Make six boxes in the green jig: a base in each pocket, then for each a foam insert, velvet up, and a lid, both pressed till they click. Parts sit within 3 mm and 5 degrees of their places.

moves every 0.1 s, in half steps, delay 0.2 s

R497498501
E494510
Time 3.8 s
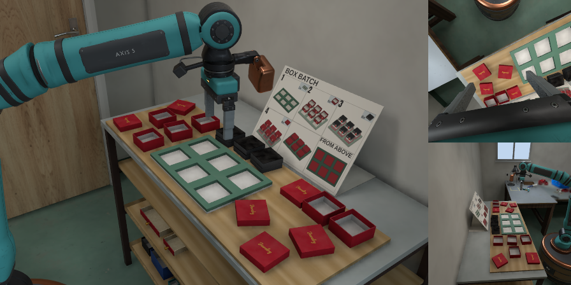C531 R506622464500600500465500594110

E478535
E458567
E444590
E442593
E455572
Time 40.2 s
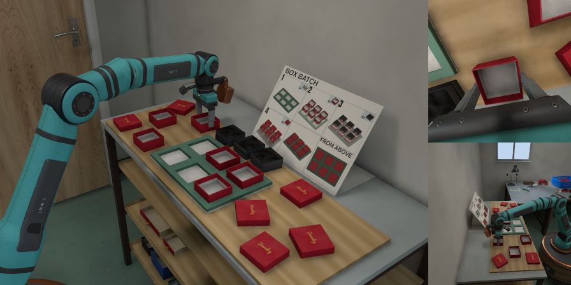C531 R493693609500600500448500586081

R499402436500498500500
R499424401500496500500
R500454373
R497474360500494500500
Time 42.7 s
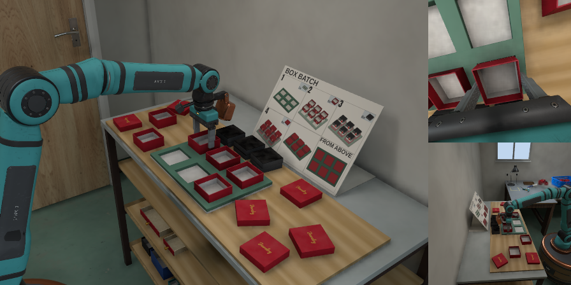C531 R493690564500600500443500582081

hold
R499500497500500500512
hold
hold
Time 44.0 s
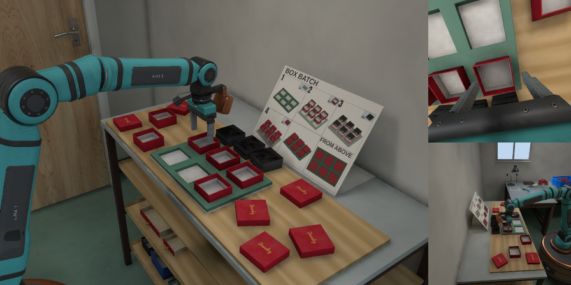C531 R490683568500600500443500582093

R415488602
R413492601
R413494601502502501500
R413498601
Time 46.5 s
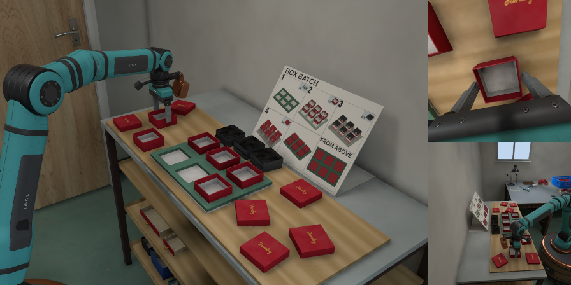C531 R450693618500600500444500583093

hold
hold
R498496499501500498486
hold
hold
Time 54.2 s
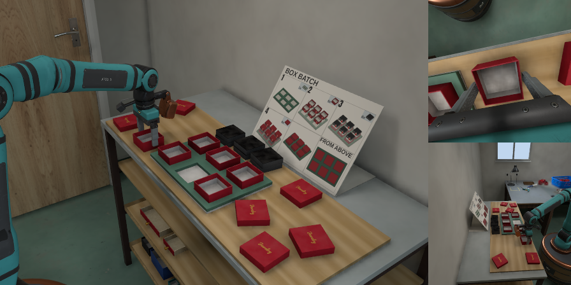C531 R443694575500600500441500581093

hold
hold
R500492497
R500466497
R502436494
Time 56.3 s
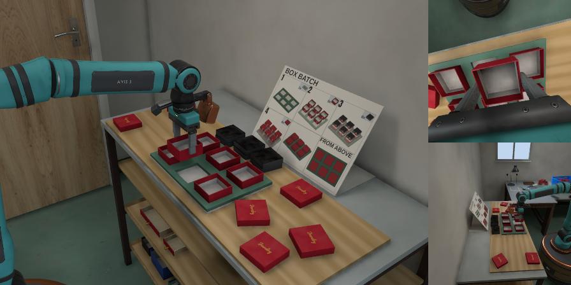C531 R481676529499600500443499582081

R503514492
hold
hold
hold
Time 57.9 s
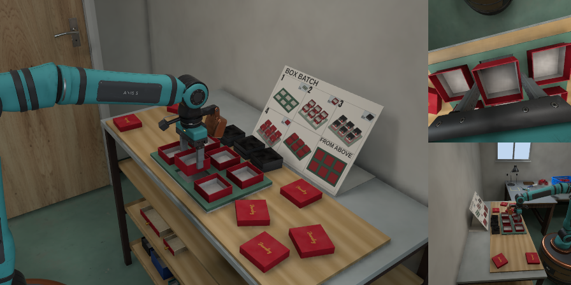C531 R485685524500600500443500582081

R498526499
R499522497
hold
R499506497
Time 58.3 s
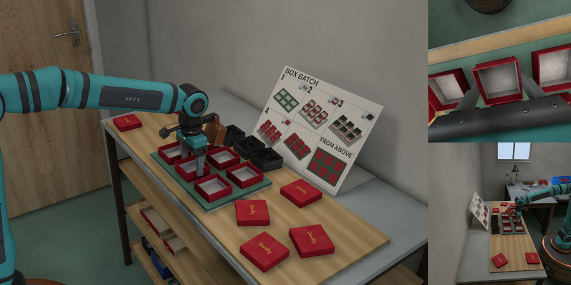C531 R485691524500600500443500582081

hold
hold
R498502499501502498509
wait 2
R498496499500500500500
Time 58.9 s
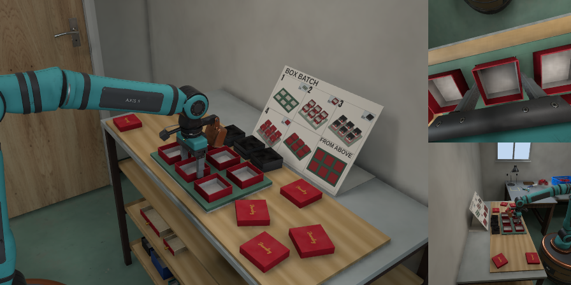C531 R485692524500600500443500582085

R498480499
R498452499
R515430513
R546426536
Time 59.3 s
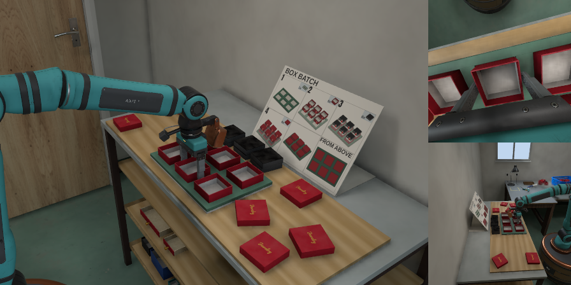C531 R485693524500600500444500583090

R577444562500502500500
R599464579
R604476585500504500500
R608484587
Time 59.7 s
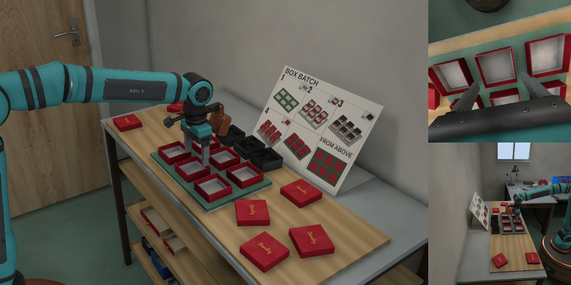C531 R491682528500600500444500583090

R608492586500504500500
R609496588
R610502588500504500500
R610506588501504498500
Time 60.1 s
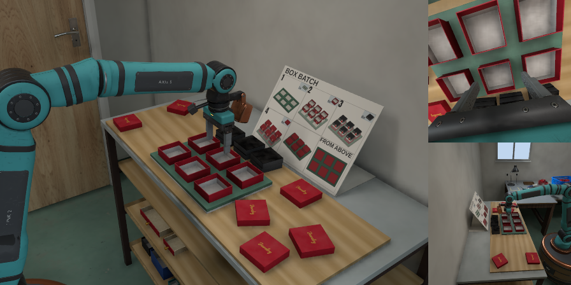C531 R508679542500600500445500584090

R600512578
R581520563
R555522544501502498500
R528522522
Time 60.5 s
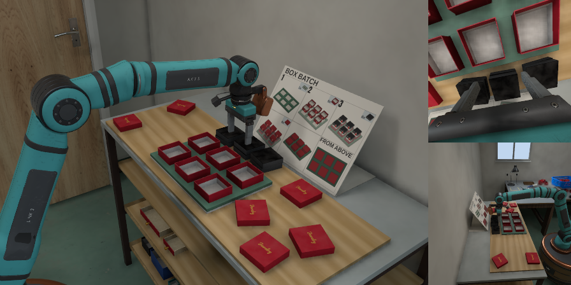C531 R526680556500600499447500585090

R511516509
hold
hold
hold
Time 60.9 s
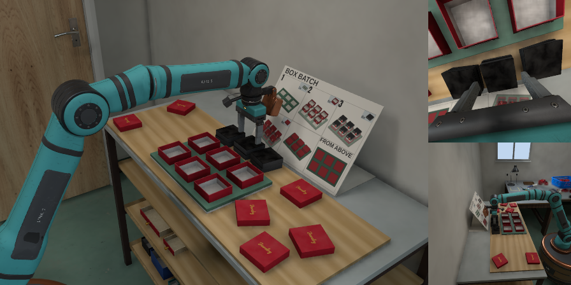C531 R533684562500600500448500585090

R499498497
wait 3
R499496497
R500496496
hold
hold
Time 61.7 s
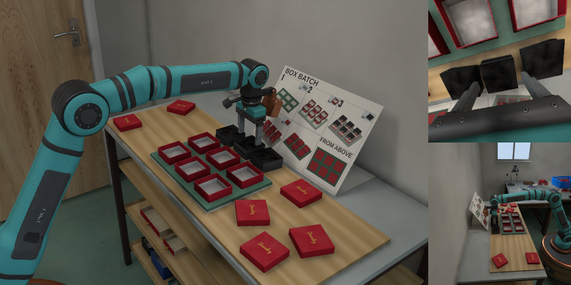C531 R533685562501600500448500585090

hold
hold
R498516499
R500534500502500501500
R500542500
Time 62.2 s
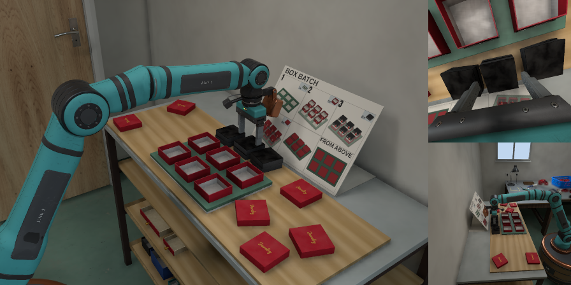C531 R533685562501600500448500585090

R500536500
hold
hold
hold
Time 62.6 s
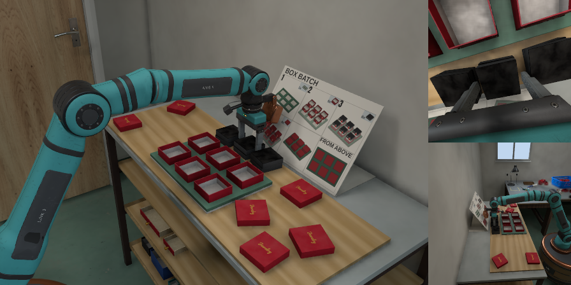C531 R533691562500600500448500585090

hold
R499498497500500500460
R499498497500500500460
R499498497500500500460
R498498499500500500490
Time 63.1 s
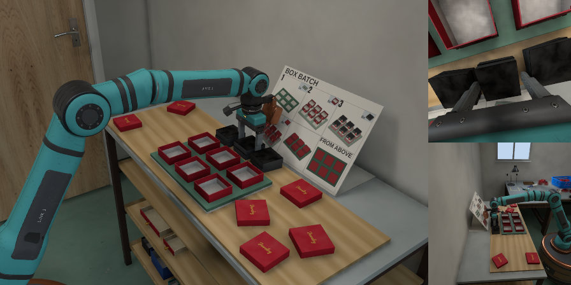C531 R533692562500600500448500585079

R498484499500500500490
R499456497500500500490
R488432488500500500490
R469418470500498500490
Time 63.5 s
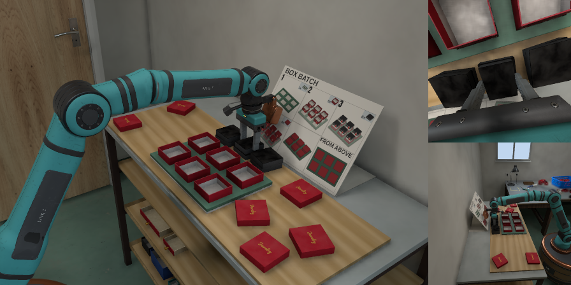C531 R533691562500600500448500585061

R445426448500496500490
R426444429500496500490
R412468417500494500490
R409488412500494500490
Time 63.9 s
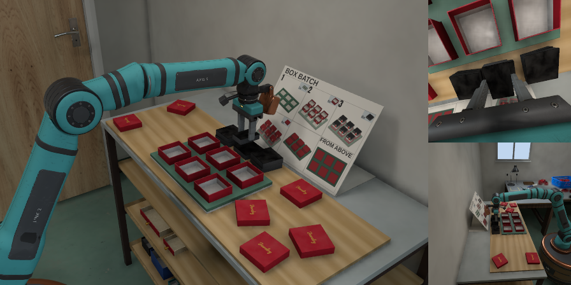C531 R528679557500600500447500585047

R414504419
R431516434500496500500
R452524456
R475526476500498500496
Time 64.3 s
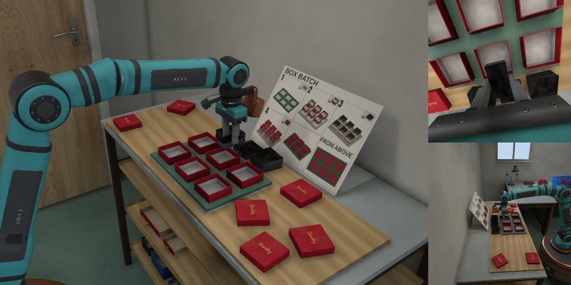C531 R514678544500600500444500583040

R488518489
R496510495
hold
hold
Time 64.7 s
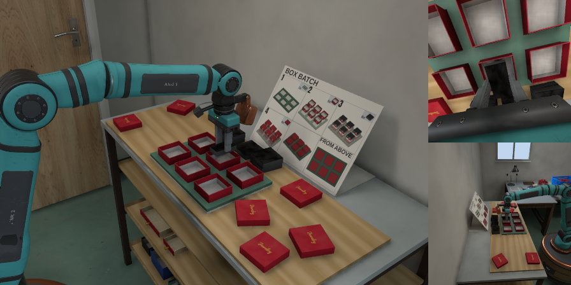C531 R510682540500600500444500583039

R498498499
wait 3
R499502497
R499508497500502500500
R499514497
R498516499
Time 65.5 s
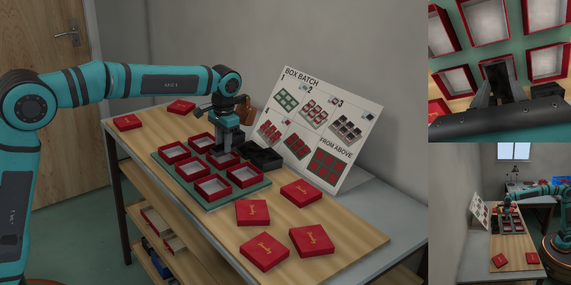C531 R510682540500600500444500583039

R498516499
R498514499
R498510499
hold
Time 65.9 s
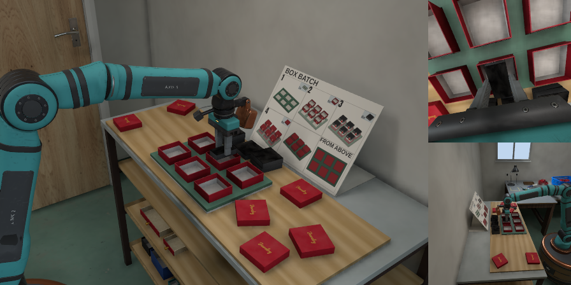C531 R510685540500600500444500583039

hold
R499498497
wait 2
R498498499500500500540
R498498499500500500540
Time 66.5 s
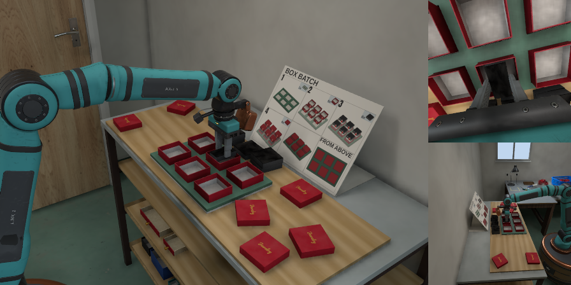C531 R510687540500600500444500583039

R498498499500500500540
R498498499500500500520
hold
hold
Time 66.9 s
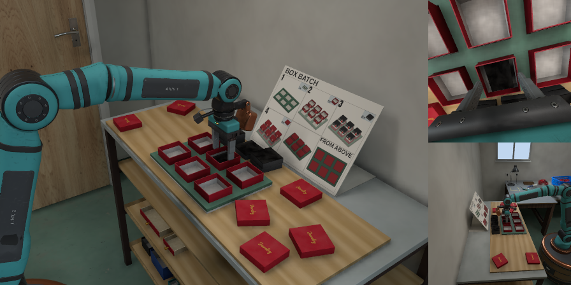C531 R510687540500600500444500583083

R499496497
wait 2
R498498499502500501460
R498498499502500501460
R498498499500500500474
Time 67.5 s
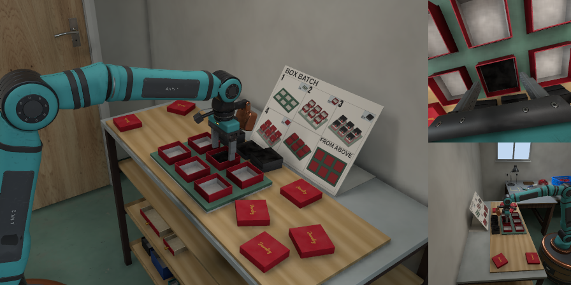C531 R510687540500600500444500583081

hold
R498506499
R497522498
R497536498
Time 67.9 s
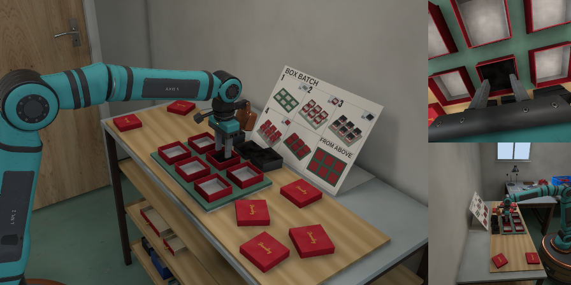C531 R510687540500600500444500583044

R498538496
R499528497
hold
R499496497
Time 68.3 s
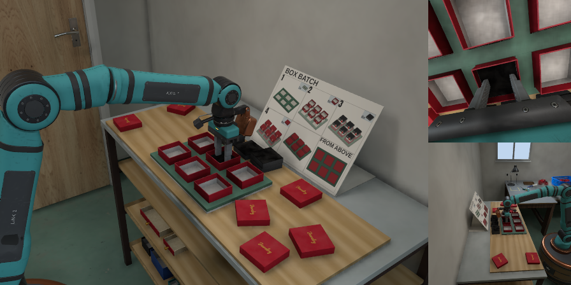C531 R510692540500600500444500583044

R499470497
R499456497
R498456499
hold
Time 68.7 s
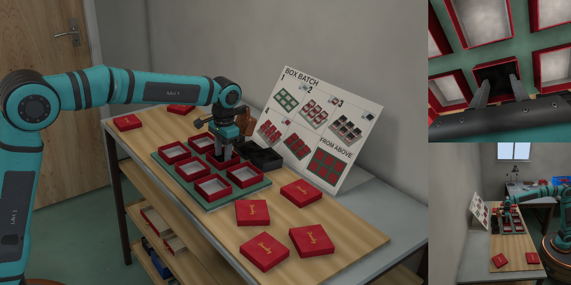C531 R510691540500600500444500583044

R498492499
hold
hold
R512476511502500501539
R528458526502502501500
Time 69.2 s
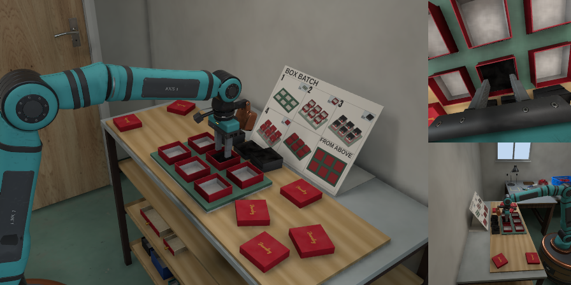C531 R510686540500600500444500583044

R555450551
R575460572500504500500
R591480587500504500500
R596496591500506500500
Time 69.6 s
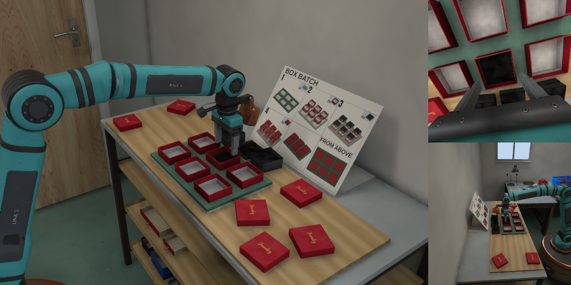C531 R513682544499600500445499583083

R583512577
R562522559501504498500
R537526535
R517522515
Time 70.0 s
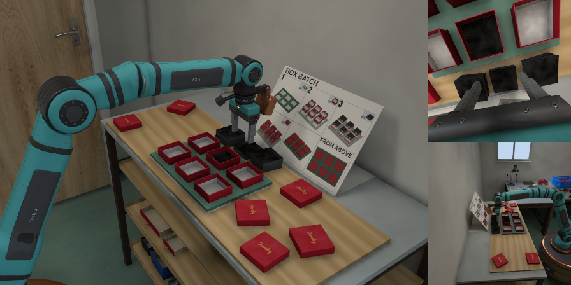C531 R528680558499600500447499585083

R505512503
hold
hold
hold
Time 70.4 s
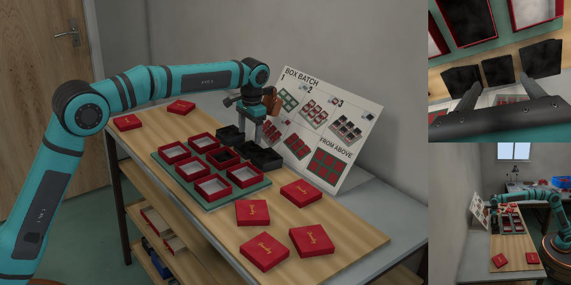C531 R533684562500600500448500585083

hold
R498498499500484500505
R498498499500470500500
R498498499500456500500
R500496497500452500500
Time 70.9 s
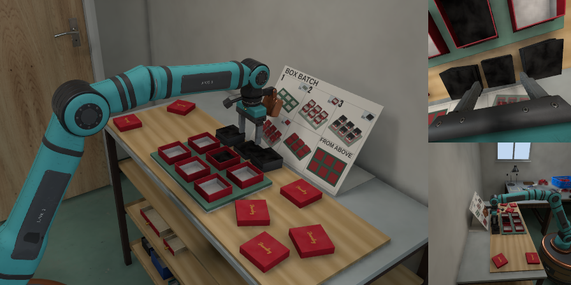C531 R533684562500600501447500585088

R498496496500450500500
R498496496500450500500
R497498497500450500500
R499498498500450500500
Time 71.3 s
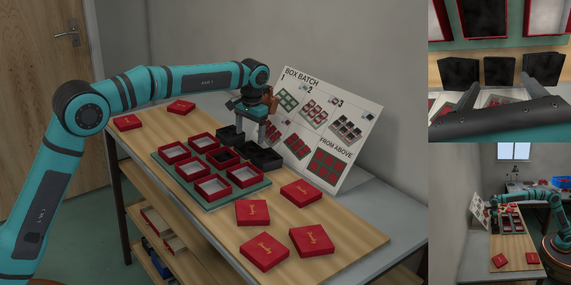C531 R533684562500600500427500569088

R499498498500450500500
R499496498500450500500
R498496496500450500500
R498496496502450499500
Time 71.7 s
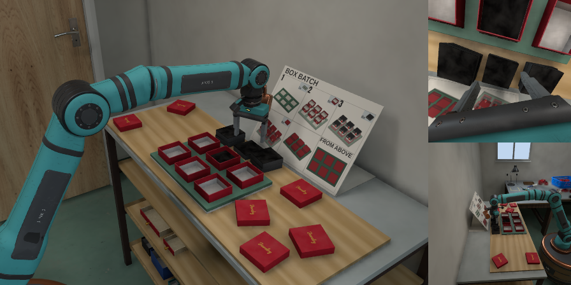C531 R533685562500600500411500546088

R499496496502450499500
R499496498500450500500
R500496498500450500500
R498498498500450500500
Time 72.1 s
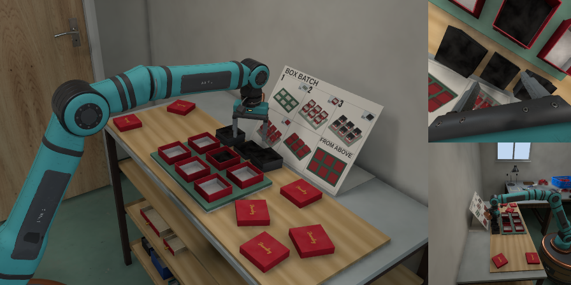C531 R533685562500600500402500519088

R498498498500450500500
R498498496500450500500
R498496498500450500500
R498496498500450500500
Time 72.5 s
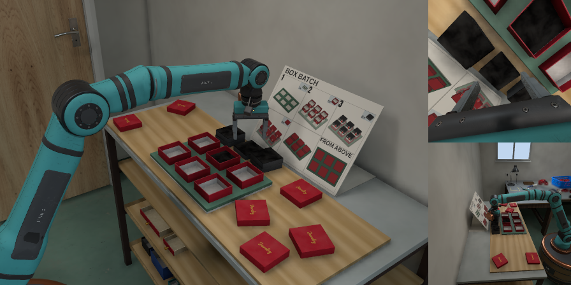C531 R533685562500600500400500491088

R499496498500450500500
R499500497500452500500
R499518497500466500500
R499538497502480501500
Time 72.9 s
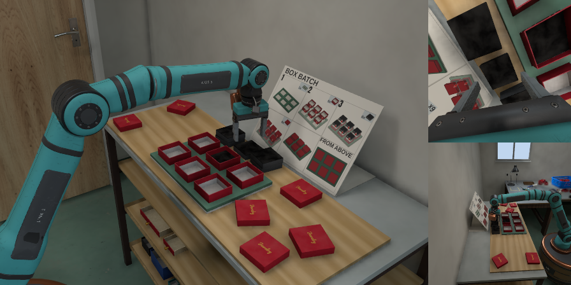C531 R532684562500600500407500464088

R499552497
R499556497
R499548497500500500500
R499534497
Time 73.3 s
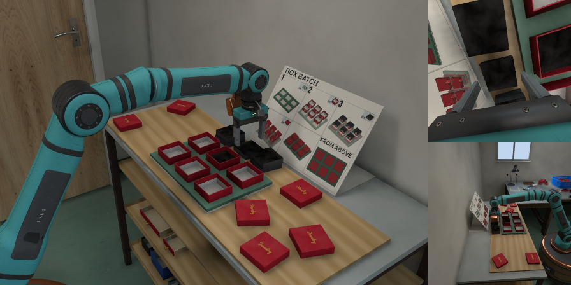C531 R533689562500600500414500450088

R498520499
R498506499
hold
hold
